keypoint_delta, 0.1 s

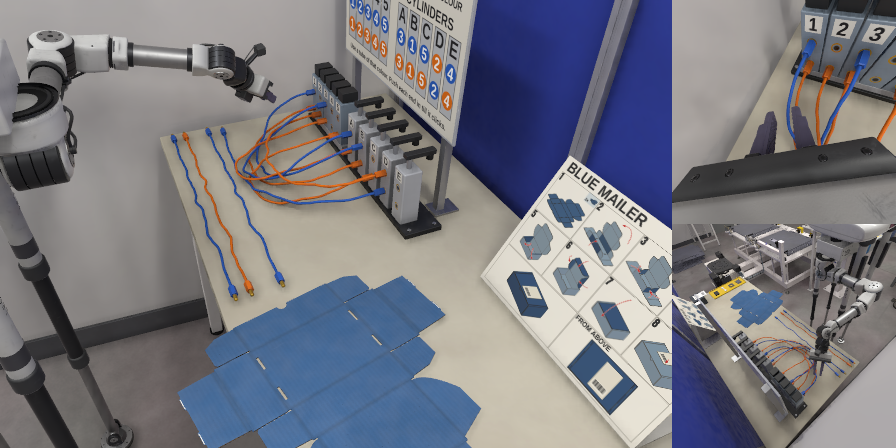R -187 722 1435, 38 70 60, 84 1 -54, 22. Base. Camera 847, 0 63 78, 100 0 0

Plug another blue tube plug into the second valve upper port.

R480510489471502505478502517 B500500500
